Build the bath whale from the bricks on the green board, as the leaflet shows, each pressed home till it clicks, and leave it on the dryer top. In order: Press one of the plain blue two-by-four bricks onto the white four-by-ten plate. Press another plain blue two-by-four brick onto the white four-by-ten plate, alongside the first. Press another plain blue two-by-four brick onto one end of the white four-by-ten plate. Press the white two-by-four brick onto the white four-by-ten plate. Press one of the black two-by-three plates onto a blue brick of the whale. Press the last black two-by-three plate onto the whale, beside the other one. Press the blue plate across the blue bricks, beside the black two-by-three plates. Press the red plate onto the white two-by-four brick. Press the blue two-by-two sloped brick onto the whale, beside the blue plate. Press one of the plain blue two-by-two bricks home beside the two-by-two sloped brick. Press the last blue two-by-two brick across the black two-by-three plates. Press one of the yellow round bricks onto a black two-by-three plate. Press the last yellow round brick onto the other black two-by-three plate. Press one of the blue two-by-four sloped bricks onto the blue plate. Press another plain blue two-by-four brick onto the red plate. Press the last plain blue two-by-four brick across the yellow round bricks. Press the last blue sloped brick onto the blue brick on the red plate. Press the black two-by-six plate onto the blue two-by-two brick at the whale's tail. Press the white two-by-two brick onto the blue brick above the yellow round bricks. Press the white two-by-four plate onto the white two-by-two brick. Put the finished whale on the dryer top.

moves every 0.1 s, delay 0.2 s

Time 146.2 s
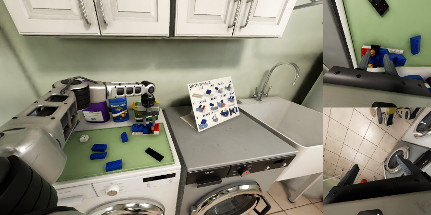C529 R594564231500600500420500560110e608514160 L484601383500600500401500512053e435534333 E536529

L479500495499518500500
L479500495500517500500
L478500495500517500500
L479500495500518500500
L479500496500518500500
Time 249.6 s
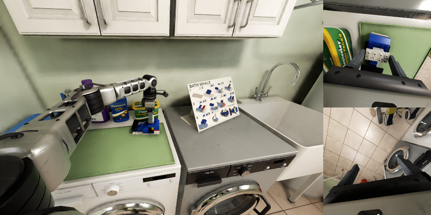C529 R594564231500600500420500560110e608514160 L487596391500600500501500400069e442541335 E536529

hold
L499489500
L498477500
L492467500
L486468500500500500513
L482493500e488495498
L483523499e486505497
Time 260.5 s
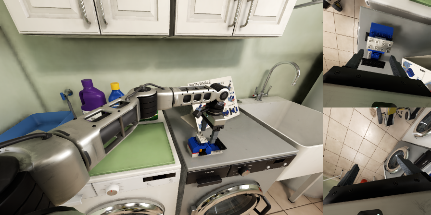C529 R594563231500600500420500560110e608514160 L555593354500600500485500599074e486538330 E536529

L450491490
L449497489
L448500488
L448500488e447498499
L448500489
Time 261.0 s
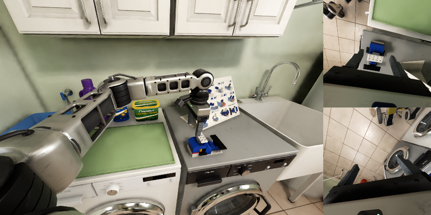C529 R594563231500600500420500560110e608514160 L534582350500600501485499599074e463534336 E536529

L451500489
L460501491
L472500494
L485501497
hold
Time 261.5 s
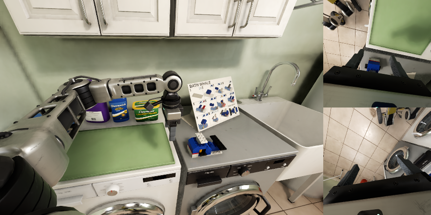C529 R594564231500600500420500560110e608514160 L510583345500600501485499599074e437535333 E536529

hold
L500500500
hold
hold
hold
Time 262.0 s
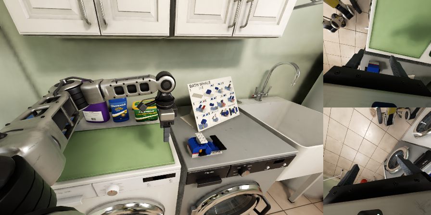C529 R594564231500600500420500560110e608514160 L504583344500600500485500599074e433535332 E536529

hold
hold
hold
hold
hold
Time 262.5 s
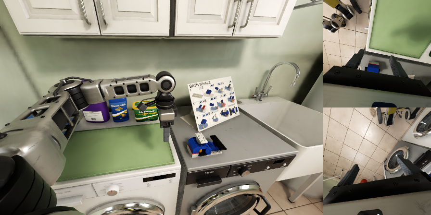C529 R594564231500600500420500560110e608514160 L504583344500600500485500599074e433535332 E536529

hold
hold
hold
hold
hold
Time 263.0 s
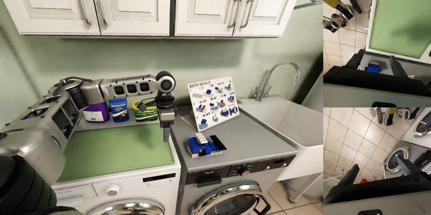C529 R594564231500600500420500560110e608514160 L504583344500600500485500599074e433535332 E536529

done
